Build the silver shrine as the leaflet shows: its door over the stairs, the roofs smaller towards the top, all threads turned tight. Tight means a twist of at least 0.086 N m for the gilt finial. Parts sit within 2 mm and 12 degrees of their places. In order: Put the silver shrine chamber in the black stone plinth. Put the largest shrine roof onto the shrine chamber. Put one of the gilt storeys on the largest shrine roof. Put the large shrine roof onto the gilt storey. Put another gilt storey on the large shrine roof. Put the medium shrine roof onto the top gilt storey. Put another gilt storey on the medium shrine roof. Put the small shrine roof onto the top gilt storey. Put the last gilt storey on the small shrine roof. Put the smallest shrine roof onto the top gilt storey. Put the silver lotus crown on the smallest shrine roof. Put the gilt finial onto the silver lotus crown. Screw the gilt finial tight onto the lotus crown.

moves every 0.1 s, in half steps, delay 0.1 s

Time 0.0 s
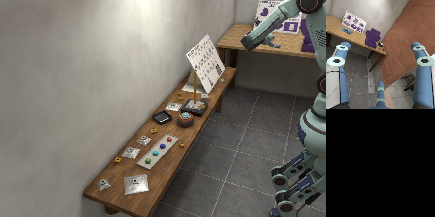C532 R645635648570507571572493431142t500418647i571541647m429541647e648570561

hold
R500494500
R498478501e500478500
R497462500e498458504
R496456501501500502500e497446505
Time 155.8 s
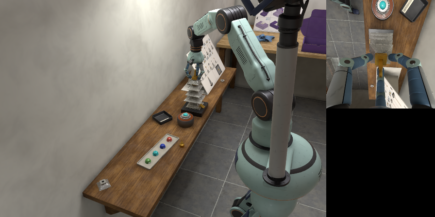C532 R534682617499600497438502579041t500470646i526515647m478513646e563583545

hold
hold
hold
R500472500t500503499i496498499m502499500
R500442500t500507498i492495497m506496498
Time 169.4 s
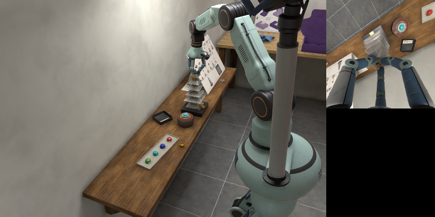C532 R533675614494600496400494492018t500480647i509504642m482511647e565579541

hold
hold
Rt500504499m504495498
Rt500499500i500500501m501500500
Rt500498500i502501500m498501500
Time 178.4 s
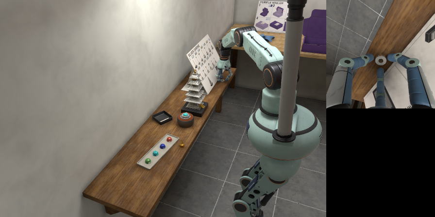C532 R590735704500600500409500542038t500473646i523514647m477513647e601631627

hold
hold
Rt500505500i496497500m505497500
hold
Rt500505500i495497500m505497500
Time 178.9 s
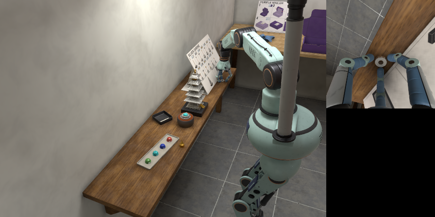C532 R590735704500600500409500542030t500477646i520511647m481511647e601632627

Rt500505500i495498500m505498499
Rt500504500i496498500
Rt500502499i496498498m505497498
Rt500505498i492495496m509494496
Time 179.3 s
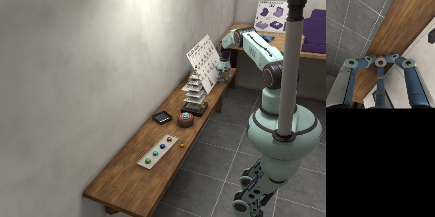C532 R590735704500600500409500542025t500480647i518510647m483510647e601632627

Rt500507496i489494494m511493494
R500498500
R500484500
R500468500t500507497
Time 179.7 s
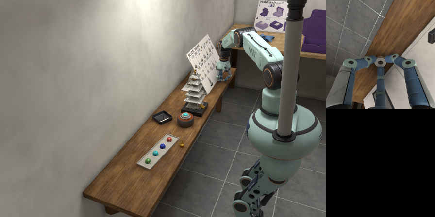C532 R590733704500600500409500542023t500480646i517509646m484509646e601631627

R500458500
R500456500
R500474497
R500490500
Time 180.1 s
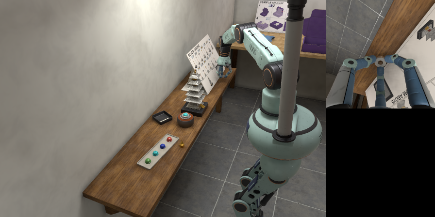C532 R590726703500600500409500542023t500480646i517509646m484509646e601624626

R500500500
hold
R498496496
R484482478
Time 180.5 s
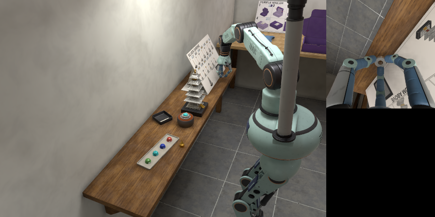C532 R589725703500600500409500542023t500480646i517509646m484509646e601624626

R469466458
R458454442
R454446434
R452444430498500499500
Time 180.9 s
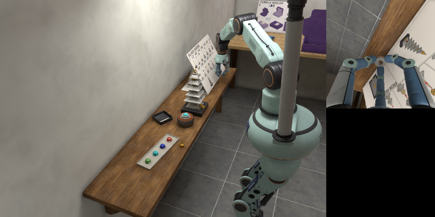C532 R580715690500600501409500542023t500480646i517509646m484509646e596607619

R451444427
R451442427
R452442430
R450444429
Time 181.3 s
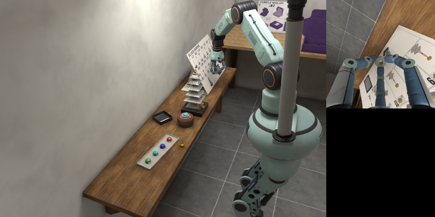C532 R571704676500600501409500542023t500480646i517509646m484509646e591590608

R452446430
R452444430496500499500
R451444432
R449442431
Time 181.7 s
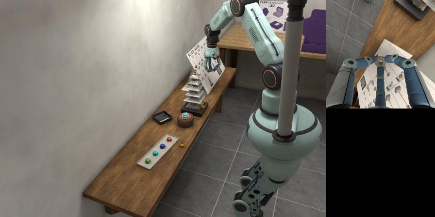C532 R559690659501600500409501542023t500480646i517509646m484509646e588579595

R450444429
R450444429
R452444430
R452444430i491495496m509494496
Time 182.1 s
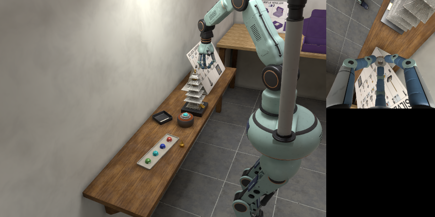C532 R549679645501600500409501542023t500480646i517509646m484509646e586570582

R452444430
R452446433
R454446434
R461456445
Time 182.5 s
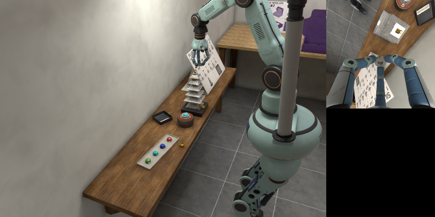C532 R538666629501600500409501542023t500480646i517509646m484509646e587563571

R471468459
R484482478
R495494494498500499500
hold
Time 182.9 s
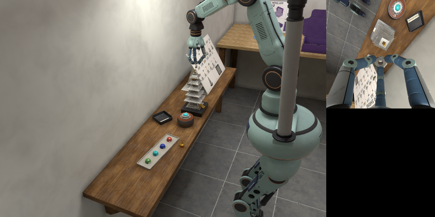C532 R535662625501600499409502542023t500480646i517509646m484509646e587562567

hold
hold
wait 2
R497504478499500502500
R492506457
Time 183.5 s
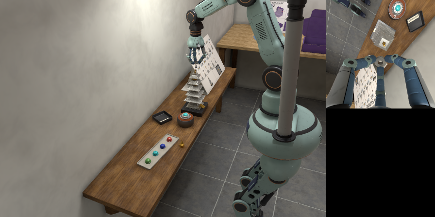C532 R535663624501600499409502542023t500480646i517509646m484509646e587562566

R493510458
R496514472
R497516488
R498516499
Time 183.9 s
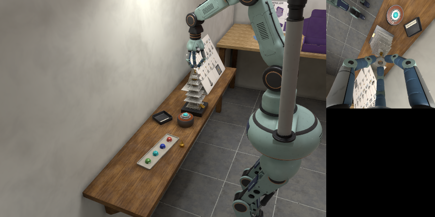C532 R533666616501600498409501542023t500480646i517509646m484509646e587561564

R500516500
R500514500
R500508500
hold
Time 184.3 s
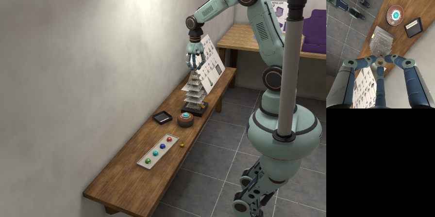C532 R533668616501600498409501542023t500480646i517509646m484509646e586561565

hold
R500510500
R500520500
R500522500
